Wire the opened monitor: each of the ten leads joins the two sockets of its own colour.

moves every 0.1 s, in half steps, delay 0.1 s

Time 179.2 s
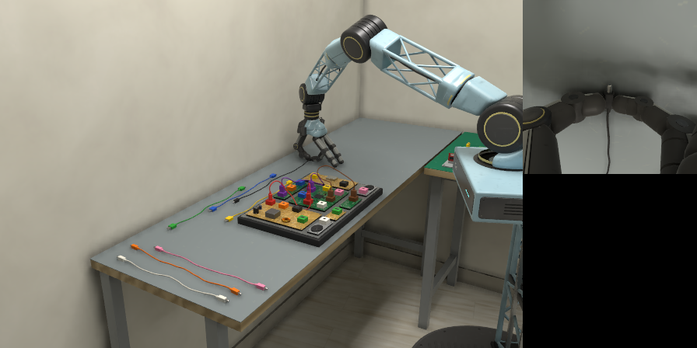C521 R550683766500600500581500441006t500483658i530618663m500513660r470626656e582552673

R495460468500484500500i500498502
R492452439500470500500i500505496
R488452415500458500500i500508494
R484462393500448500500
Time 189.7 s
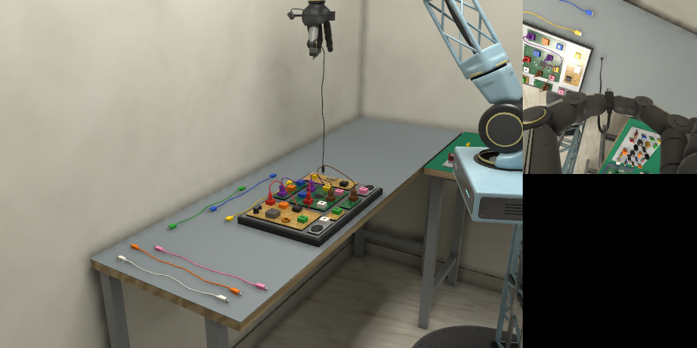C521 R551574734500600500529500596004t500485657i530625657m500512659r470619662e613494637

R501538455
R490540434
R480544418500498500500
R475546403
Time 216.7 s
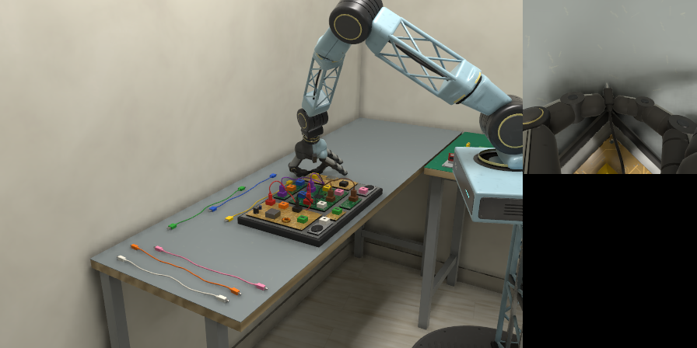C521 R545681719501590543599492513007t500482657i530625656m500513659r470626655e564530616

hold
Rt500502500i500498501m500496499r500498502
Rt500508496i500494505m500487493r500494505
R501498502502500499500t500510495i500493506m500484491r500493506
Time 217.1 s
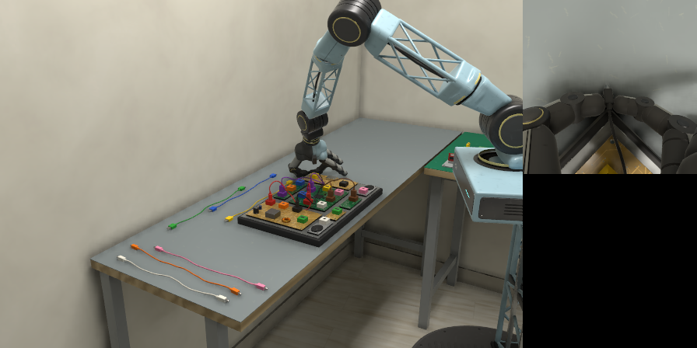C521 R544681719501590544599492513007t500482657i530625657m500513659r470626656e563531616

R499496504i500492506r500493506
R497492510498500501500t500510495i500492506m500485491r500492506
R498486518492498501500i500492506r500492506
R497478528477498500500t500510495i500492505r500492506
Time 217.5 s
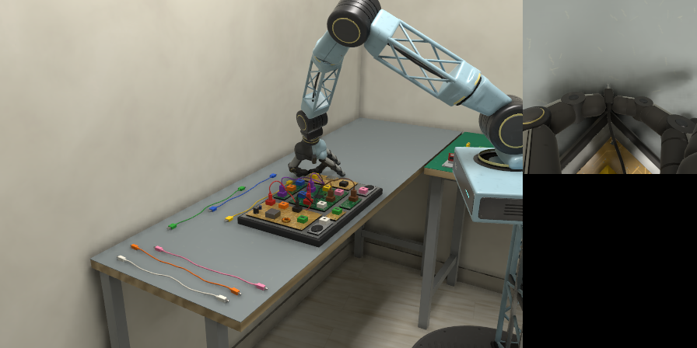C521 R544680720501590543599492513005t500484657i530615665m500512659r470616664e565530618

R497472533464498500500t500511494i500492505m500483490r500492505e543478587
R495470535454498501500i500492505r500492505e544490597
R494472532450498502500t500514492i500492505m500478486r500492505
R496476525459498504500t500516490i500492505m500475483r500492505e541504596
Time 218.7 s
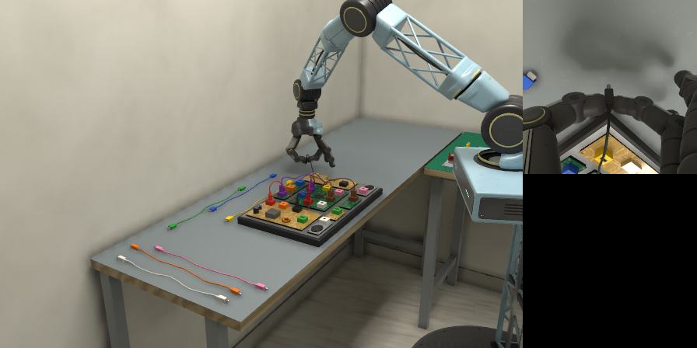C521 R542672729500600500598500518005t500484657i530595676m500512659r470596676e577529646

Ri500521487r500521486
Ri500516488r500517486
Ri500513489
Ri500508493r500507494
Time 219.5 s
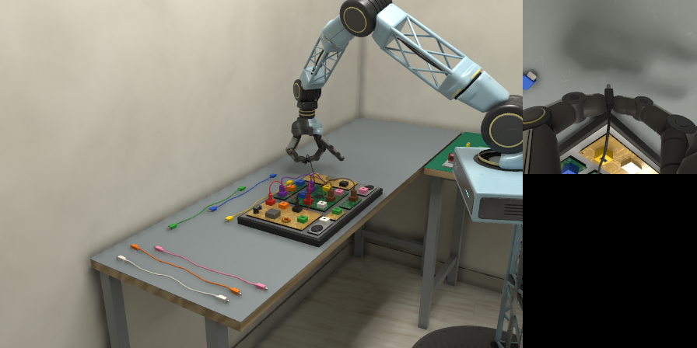C521 R542672729500600500598500518005t500484657i530627655m500512659r470627655e577529646

R513478476493512498500
R523456456489520498500
R534438438484528497500
R544424419478538497500
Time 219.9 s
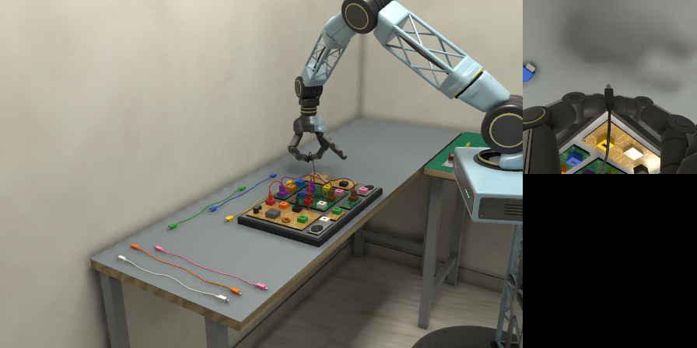C521 R546666722501600495600499506005t500484657i530627655m500512659r470627655e580522641

R552422404472544497500
R556430394468550500500
R560444386465552504500
R561462384464552506500
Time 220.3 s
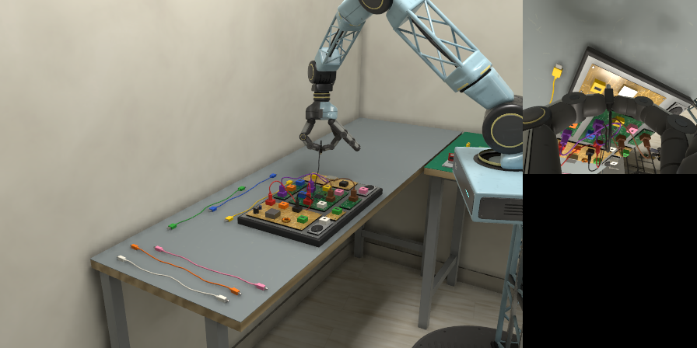C521 R555652704498598479598498478005t500484657i530627655m500512659r470627655e588511634

R560482391467550509500
R549512409474542509500
R537538430479532507500
R522560461487518505500
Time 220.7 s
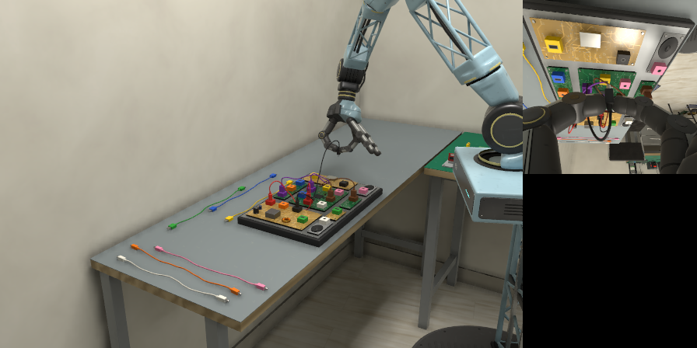C521 R567648681481591463584495446005t500484657i530627655m500512659r470627655e600500631

R511566482492508503500
R504552494
R499530498
R500512500
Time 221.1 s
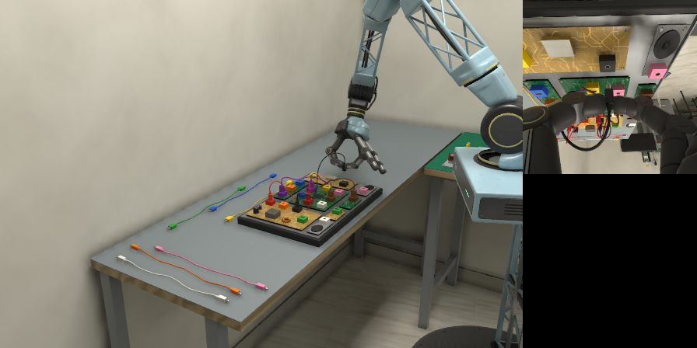C521 R570660676475588458579493439005t500484657i530627655m500512659r470627655e597505638

hold
hold
hold
R499504503
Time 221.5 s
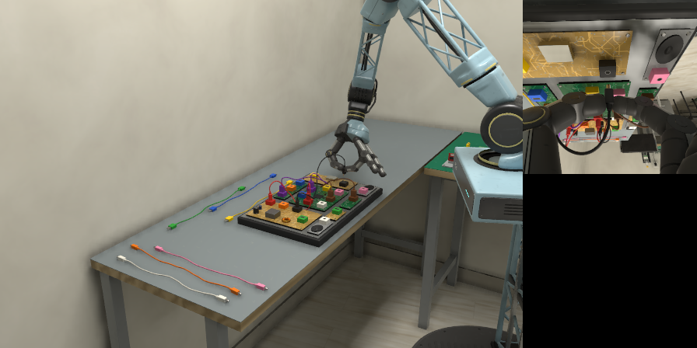C521 R570662676475588458579493439005t500484657i530627655m500512659r470627655e596506639

R497510503
R496516506502502499500
R496520506
R497520503
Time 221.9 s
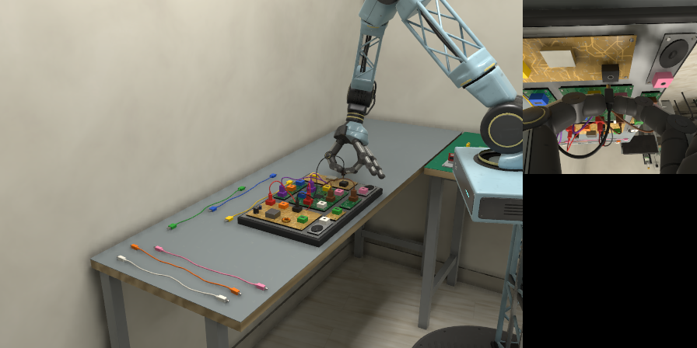C521 R569664677475588459578493438005t500484657i530627655m500512659r470627655e595507640

R498516501
R498510501
R500506500
hold
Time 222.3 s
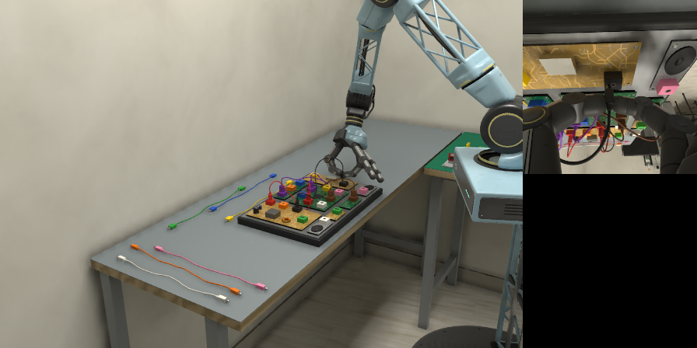C521 R568667677475588459578493438004t500484657i530627655m500512659r470627655e593509641

R500504500
hold
hold
R502500499
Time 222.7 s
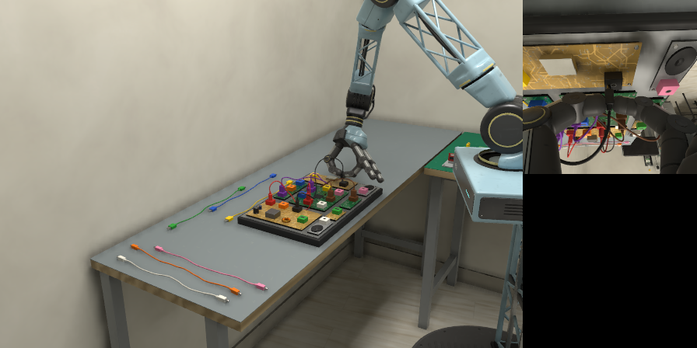C521 R568667677475588460578494438004t500484657i530627655m500512659r470627655e593509641

R501498497
R504498494
R508498493
R507502496
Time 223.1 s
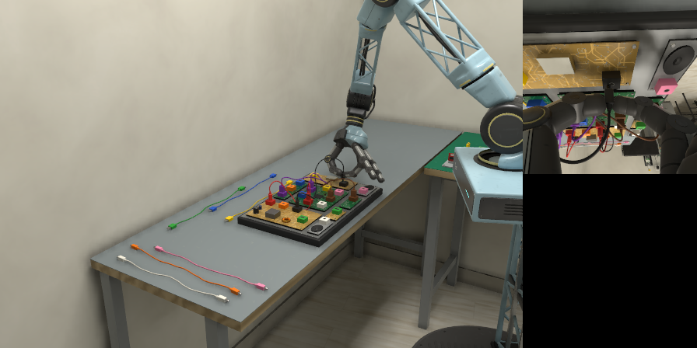C521 R569667676475588459578493438005t500484657i530627655m500512659r470627655e594509641

R502506499
R500506500
R500504500
hold
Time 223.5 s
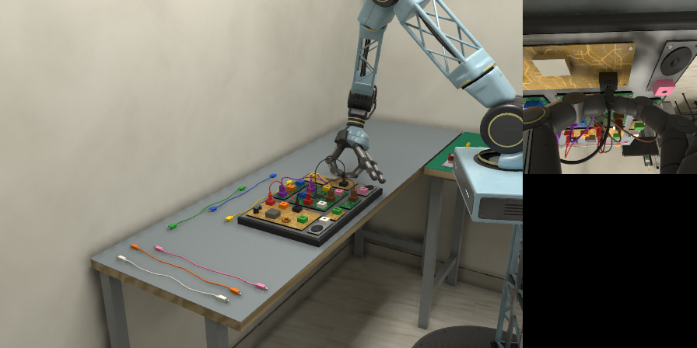C521 R570668676475588460578494438005t500484657i530627655m500512659r470627655e593509641

hold
Rt500504499i500496504m500494498r500497503
Rt500509495i500493506m500485492r500494506
Rt500515492i500493506m500477485r500491508
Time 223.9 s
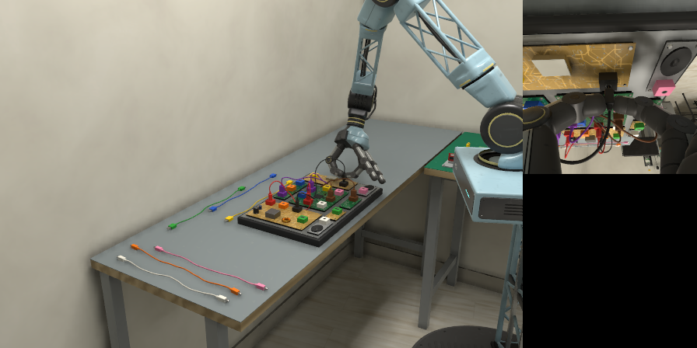C521 R570668676475588460578494438005t500484657i530624658m500512659r470624658e593509641

Rt500519488i500493506m500470479r500491507
Rt500521486i500492506m500468476r500492506
Rt500522486i500492506m500467475r500492506
Ri500492506r500492505
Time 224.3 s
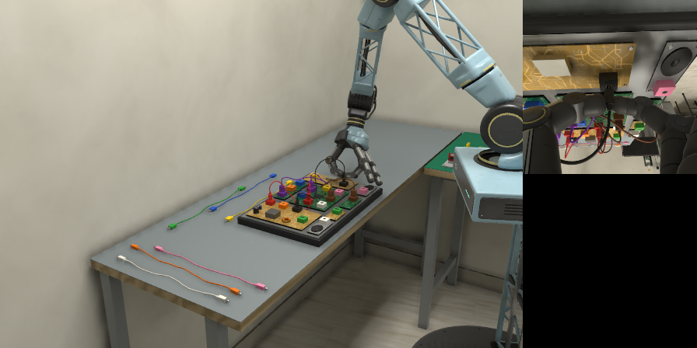C521 R570668676475588460578494438004t500484657i530614666m500512659r470614666e593509641

Ri500492505r500492505
Ri500492505r500492505
Ri500493504r500492505
Ri500508494r500509494
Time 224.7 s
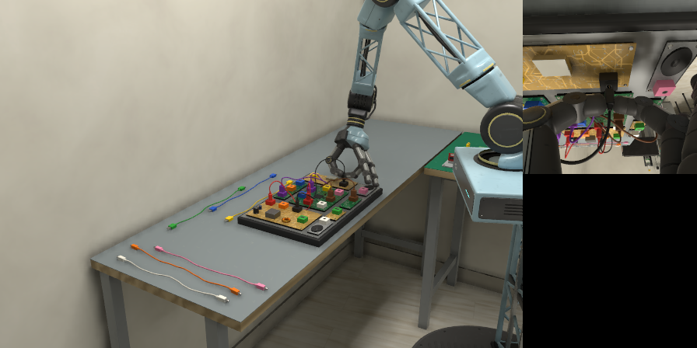C521 R570668676475588460578494438004t500485657i530605671m500512659r470604672e593509641

Ri500520485r500519486
hold
Ri500513489r500514488
hold
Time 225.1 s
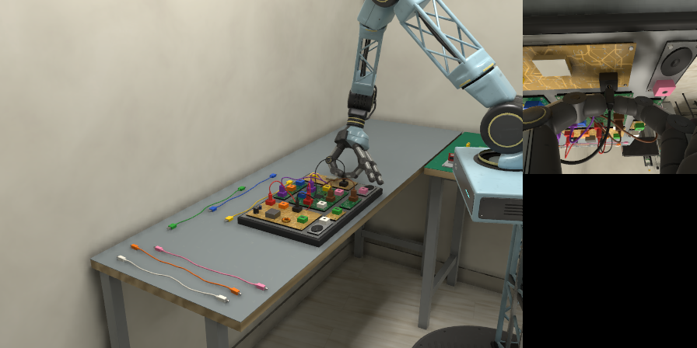C521 R570668676475588460578494438004t500485657i530624657m500512659r470622659e593509641

hold
hold
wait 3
R500510500
R499518498
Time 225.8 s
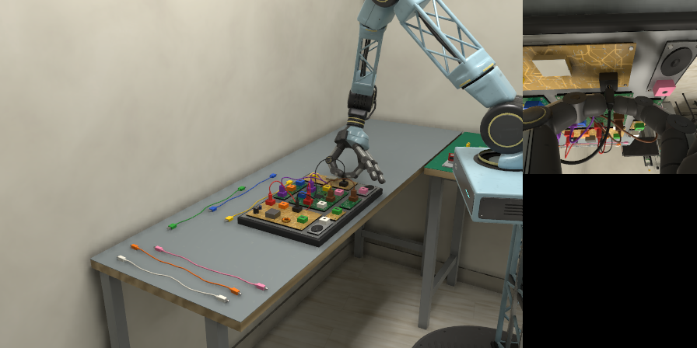C521 R570668676475588460578494438004t500485657i530626655m500512659r470626655e593509642

R499522496
R499522496
R499516496
hold
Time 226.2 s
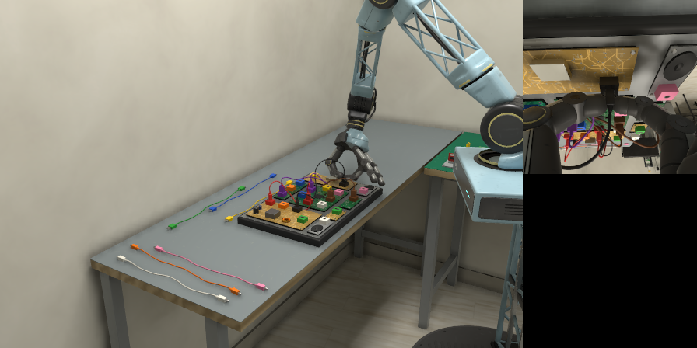C521 R569670676475588460578494438004t500485657i530626655m500513659r470626655e592510642

R499514496497500499500
hold
hold
R501508496t500517490m500473482
R501504497t500506497m500489495
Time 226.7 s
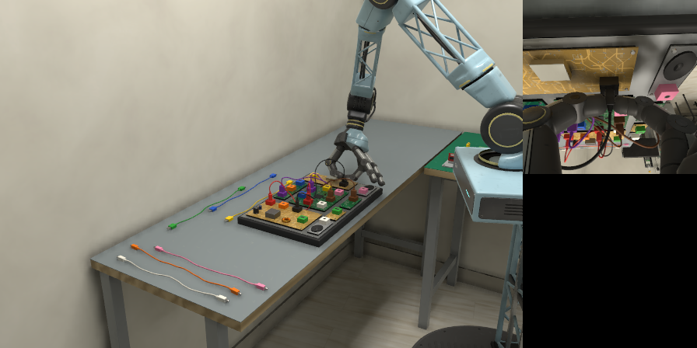C521 R569670676476588460578494438004t500485657i530626655m500513659r470626655e592510642

R499502496t500499500m500499500
R499502498m500500501
R500502500t500499500m500501500
R503498501
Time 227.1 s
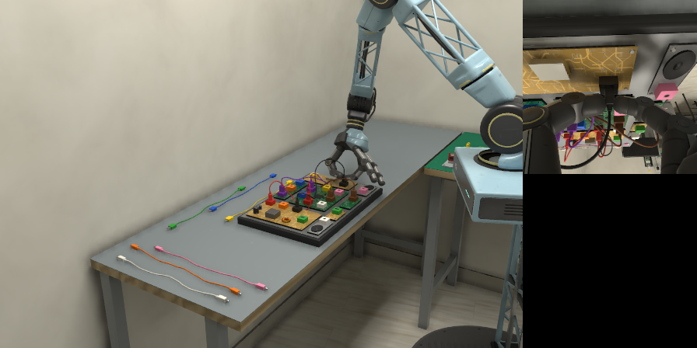C521 R569670676476588459578493438008t500483657i530626655m500514660r470626655e592510642

R506488504t500497499m500502499
R510474509504500499500t500493500i500500501m500507499r500500501
R513458514511502494500t500488501i500499501m500512500r500499501
R514446516516502490500t500489501m500511501
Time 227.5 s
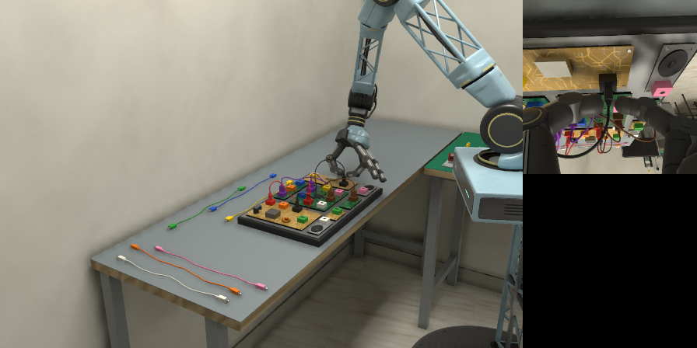C521 R571666677476589461578494438015t500479657i530627655m500518659r470627655e594509641

R514440516521500487500t500493501i500498502
R513444514522500484500r500500501
R510456509519502487500
R504472507512502492500i500502498
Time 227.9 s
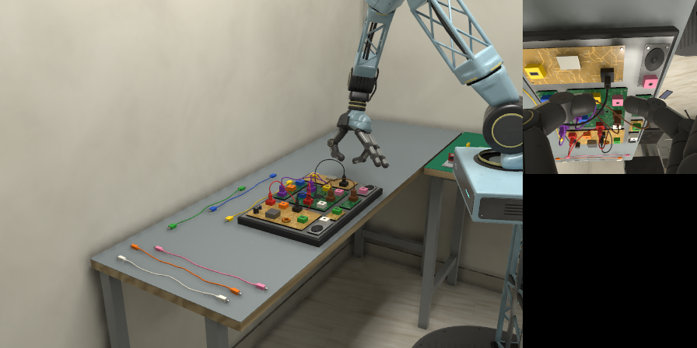C521 R574653681485596476577496436033t500470658i530624657m500527660r470625656e600498625

R501486504506500494500
R501496502
Rt500501500
hold
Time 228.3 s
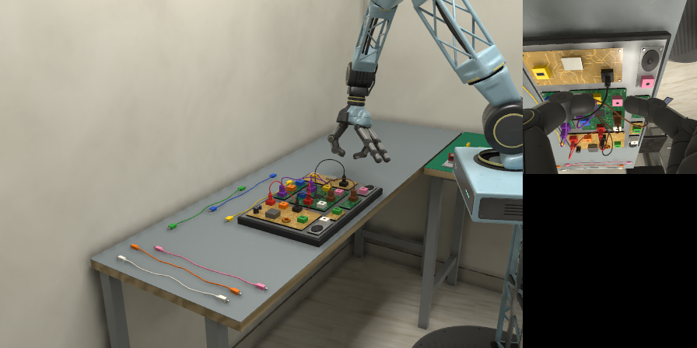C521 R575652682487597479577496436033t500470658i530625657m500527660r470625657e601497623

R497498499t500502500m500498500
R494488496500494500500t500502499i500499501m500496499r500499501
R487474492500488500500t500507497i500495504m500488495r500495504
R469452485500476500500t500501500i500499500m500498500r500499500
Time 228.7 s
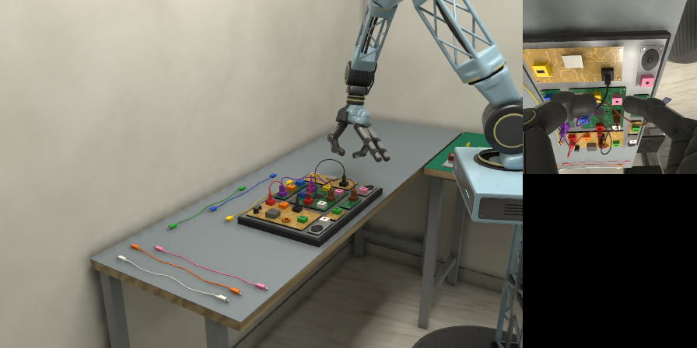C521 R573649681488597478579496439026t500473657i530624658m500522659r470624658e602496621

R452436476500464500500t500500501i500501499m500502501r500501499
R431428467500446500500
R418430458499434498500
R403444453499424498500
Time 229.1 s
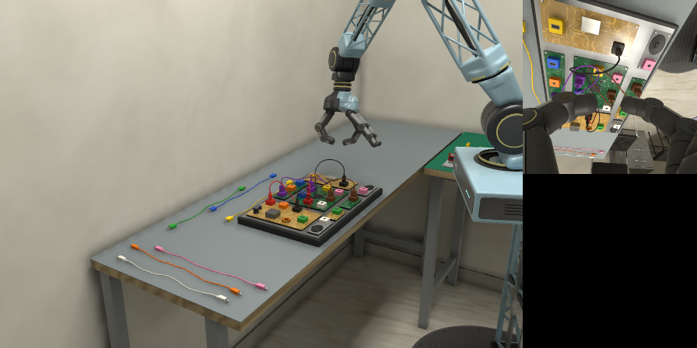C521 R560635674497597476596496472027t500473658i530625657m500524660r470625657e605492614

R396460449500418500500
R393480446500416500500
R393492446500416500500
R391506447500416500500
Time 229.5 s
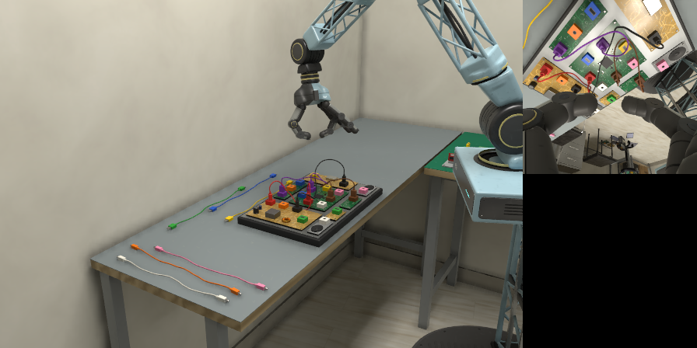C521 R541629665510597478597495525027t500473658i530625657m500524660r470625657e600495610

R391514449500416500500
R391524449501418502500
R393530448501418502500
R395540447503418501500
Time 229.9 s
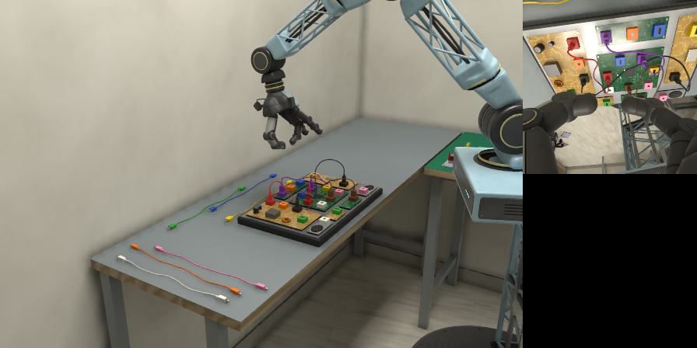C521 R516633652523597490558495581028t500473658i530625657m500524660r470625657e584506606

R393550448503418501500
R395560447501418502500
R398566450501420502500
R403574453501426504500
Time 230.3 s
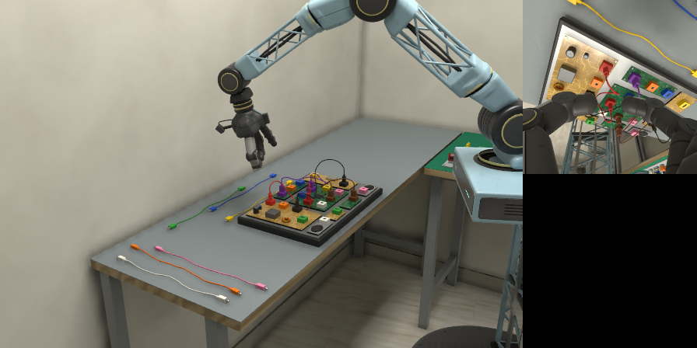C521 R494645642525597505501495600028t500473658i530625657m500524660r470625657e570519602

R411584457501434504500
R427596466501444504500
R442602471499454503500
R457594479499466503500
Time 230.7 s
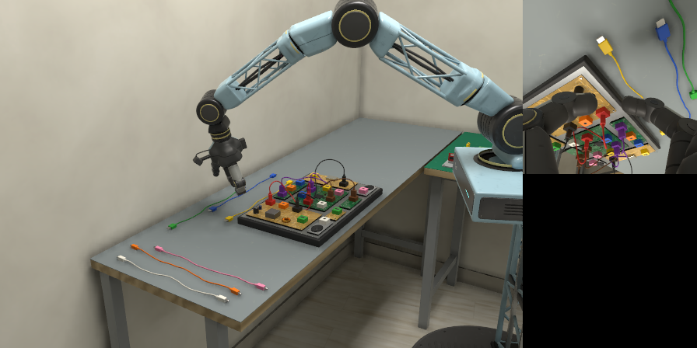C521 R479662634520597514462495592028t500473658i530625657m500524660r470625657e561531600

R470580487501476504500
R485556493501488504500
R495532498
R499512503499500503500
